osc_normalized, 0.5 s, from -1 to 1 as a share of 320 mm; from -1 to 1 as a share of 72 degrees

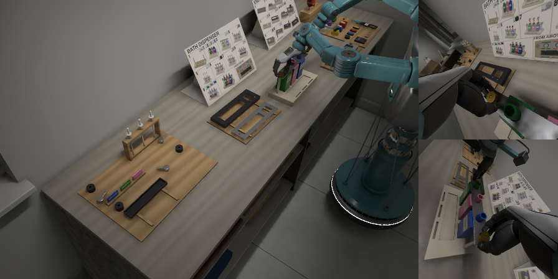R 593 -112 153, 0 0 -100, 76 65 0, 23, tips 15 28 124, 24 65 126, 7 65 125. L 645 131 153, 0 0 -100, -62 -78 0, 24, tips 15 -27 124, 24 -66 125, 6 -66 125. Base. Camera 378 1563 1139, 29 -64 -72, -91 -42 1

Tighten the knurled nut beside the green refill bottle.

[0.002, -0.001, -0.001, -0.007, 0.001, -0.239, 0.96, 0.010, 0.091, -0.041, -0.006, -0.046, -0.018, -0.003, -0.042, -0.022, 0.001, 0.002, 0.001, 0.002, -0.001, -0.253, 0.93, 0.007, -0.059, -0.019, -0.004, 0.030, -0.010, 0.000, 0.027, -0.011, 0.000, 0.000, 0.000]
